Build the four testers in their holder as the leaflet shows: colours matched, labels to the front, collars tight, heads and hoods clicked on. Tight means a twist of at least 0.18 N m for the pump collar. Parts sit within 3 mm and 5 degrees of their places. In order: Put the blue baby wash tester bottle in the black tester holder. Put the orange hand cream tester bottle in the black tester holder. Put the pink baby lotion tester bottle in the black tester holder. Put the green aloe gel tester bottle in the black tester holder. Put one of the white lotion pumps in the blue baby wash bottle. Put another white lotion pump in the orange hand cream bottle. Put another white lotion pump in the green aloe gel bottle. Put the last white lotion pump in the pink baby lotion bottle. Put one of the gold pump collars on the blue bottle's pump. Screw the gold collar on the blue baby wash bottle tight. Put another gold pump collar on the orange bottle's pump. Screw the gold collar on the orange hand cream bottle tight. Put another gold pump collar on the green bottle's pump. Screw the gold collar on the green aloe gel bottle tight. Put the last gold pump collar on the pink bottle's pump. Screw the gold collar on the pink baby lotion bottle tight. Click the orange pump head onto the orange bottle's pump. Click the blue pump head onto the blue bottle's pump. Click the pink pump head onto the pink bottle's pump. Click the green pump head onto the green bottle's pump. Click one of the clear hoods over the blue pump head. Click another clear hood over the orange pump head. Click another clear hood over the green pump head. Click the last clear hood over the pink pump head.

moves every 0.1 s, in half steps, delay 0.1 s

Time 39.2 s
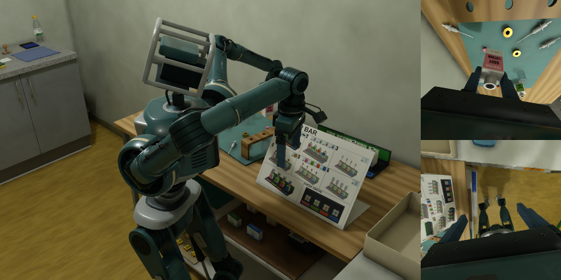C531 R549661501500600500453500411110e487620460 L561725717489593534404499472041e502640675

L621486445500566498500
L623488445500566498500
L621496445500562500500
L621510445500560500500
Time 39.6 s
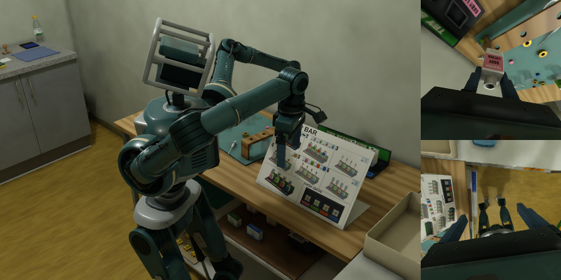C531 R549661501500600500453500411110e487620460 L584723706504594535401499515041e512645676

L614532449500558498500
L604554452500554498500
L575572464500544498500
L548582478500534498500
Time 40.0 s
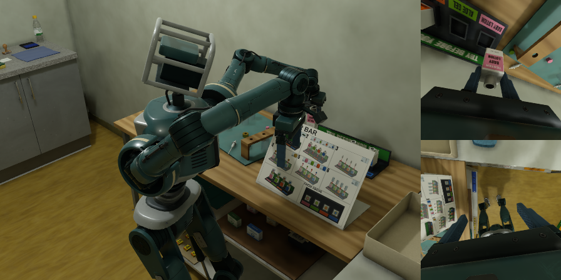C531 R549661501500600500453500411110e487620460 L610731692519594529419498559041e526656676

L523572490500524498500
L508552497500516500500
L502528500500508500500
hold
